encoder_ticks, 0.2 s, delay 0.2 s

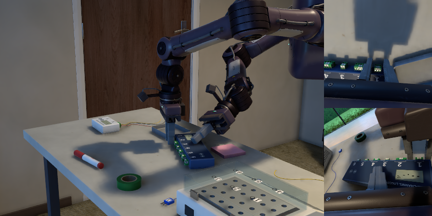R joints 59 -9 -103 81 4 -46 -85, 420 334 45, 58 68 -45, 61 -73 -31, 0. L joints 101 48 -119 91 -69 7 -27, 508 284 22, 0 -1 -100, 35 -94 0, 25. Torso joints 672. Camera 288 1534 474, 19 -95 -27, -98 -19 0
2717,1947,874,2970,2089,1520,1085,0,3198,2592,695,3084,1263,2132,1744,25,672

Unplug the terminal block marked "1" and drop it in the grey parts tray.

2700,1945,883,2952,2048,1524,1092,0,3199,2592,695,3082,1262,2134,1742,0,670
